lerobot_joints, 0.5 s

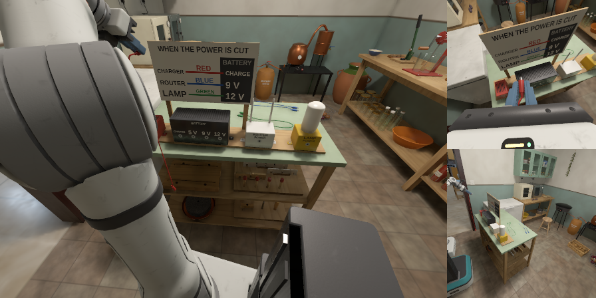R joints 42 0 79 -38 72 55, 337 -428 1262, -5 -75 -66, -100 8 -1, 12. Torso joints 328. Base. Head -75 40. Camera -54 68 1369, 20 -74 -64, -97 -26 0
{"j1.pos": 42.1, "j2.pos": -0.3, "j3.pos": 78.6, "j4.pos": -38.5, "j5.pos": 71.6, "j6.pos": 55.2, "grip.pos": 11, "t1.pos": 327.8, "forward.pos": 0.0, "left.pos": 0.0, "turn_left.pos": 0.0, "pan.pos": -74.9, "tilt.pos": 40.1}

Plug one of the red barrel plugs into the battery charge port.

{"j1.pos": 42.1, "j2.pos": -0.4, "j3.pos": 78.7, "j4.pos": -38.5, "j5.pos": 71.6, "j6.pos": 55.2, "grip.pos": 0, "t1.pos": 327.8, "forward.pos": 0.0, "left.pos": 0.0, "turn_left.pos": 0.0, "pan.pos": -74.8, "tilt.pos": 40.1}
